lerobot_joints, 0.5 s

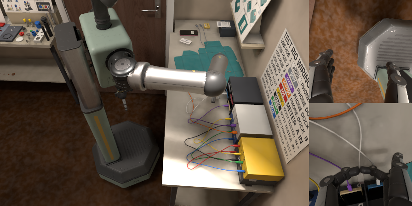R joints 98 41 -117 98 -62 -2 88, 564 -232 858, 12 4 -99, 51 85 10, 0, tips 0 -10 128, 23 85 142, 0 5 131, -23 80 144. L joints 29 41 -128 90 -3 -41 -151, 97 255 470, 0 0 -100, 0 -100 0, 126, tips 0 76 145, 23 -74 147, 0 -74 147, -23 -74 147. Torso joints 732. Base. Camera -42 -901 1891, 21 58 -79, 93 -36 -2
{"right_j1.pos": 98.5, "right_j2.pos": 40.6, "right_j3.pos": -117.5, "right_j4.pos": 98.2, "right_j5.pos": -61.6, "right_j6.pos": -1.5, "right_j7.pos": 88.1, "right_grip.pos": 0, "right_thumb_x.pos": 0.0, "right_thumb_y.pos": -10.4, "right_thumb_z.pos": 128.4, "right_index_x.pos": 23.0, "right_index_y.pos": 85.4, "right_index_z.pos": 142.3, "right_middle_x.pos": 0.0, "right_middle_y.pos": 5.5, "right_middle_z.pos": 130.7, "right_ring_x.pos": -23.0, "right_ring_y.pos": 80.3, "right_ring_z.pos": 143.9, "left_j1.pos": 29.1, "left_j2.pos": 40.9, "left_j3.pos": -127.8, "left_j4.pos": 89.8, "left_j5.pos": -2.8, "left_j6.pos": -41.2, "left_j7.pos": -150.5, "left_grip.pos": 100, "left_thumb_x.pos": 0.0, "left_thumb_y.pos": 75.7, "left_thumb_z.pos": 144.9, "left_index_x.pos": 23.0, "left_index_y.pos": -74.0, "left_index_z.pos": 146.5, "left_middle_x.pos": 0.0, "left_middle_y.pos": -74.0, "left_middle_z.pos": 146.5, "left_ring_x.pos": -23.0, "left_ring_y.pos": -74.0, "left_ring_z.pos": 146.5, "t1.pos": 731.7, "forward.pos": 0.0, "left.pos": 0.0, "turn_left.pos": 0.0}

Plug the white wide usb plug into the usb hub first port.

{"right_j1.pos": 105.9, "right_j2.pos": 53.9, "right_j3.pos": -118.5, "right_j4.pos": 104.7, "right_j5.pos": -68.7, "right_j6.pos": 5.7, "right_j7.pos": 76.5, "right_grip.pos": 0, "right_thumb_x.pos": 0.0, "right_thumb_y.pos": -6.3, "right_thumb_z.pos": 126.4, "right_index_x.pos": 23.0, "right_index_y.pos": 90.4, "right_index_z.pos": 139.0, "right_middle_x.pos": 0.0, "right_middle_y.pos": -1.6, "right_middle_z.pos": 126.6, "right_ring_x.pos": -23.0, "right_ring_y.pos": 81.0, "right_ring_z.pos": 143.1, "left_j1.pos": 29.2, "left_j2.pos": 41.0, "left_j3.pos": -127.8, "left_j4.pos": 89.8, "left_j5.pos": -2.8, "left_j6.pos": -41.2, "left_j7.pos": -150.5, "left_grip.pos": 100, "left_thumb_x.pos": 0.0, "left_thumb_y.pos": 75.7, "left_thumb_z.pos": 144.9, "left_index_x.pos": 23.0, "left_index_y.pos": -74.0, "left_index_z.pos": 146.5, "left_middle_x.pos": 0.0, "left_middle_y.pos": -74.0, "left_middle_z.pos": 146.5, "left_ring_x.pos": -23.0, "left_ring_y.pos": -74.0, "left_ring_z.pos": 146.5, "t1.pos": 731.5, "forward.pos": 0.2, "left.pos": 0.0, "turn_left.pos": 0.0}
